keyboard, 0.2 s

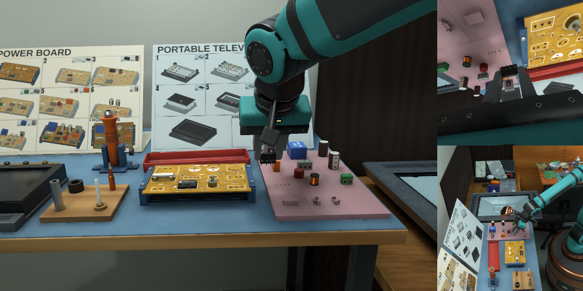R 87 213 571, 0 86 50, -100 0 0, 29. Camera 283, -1 33 94, 100 2 0

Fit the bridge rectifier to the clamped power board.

> a43 r7 s2 x8
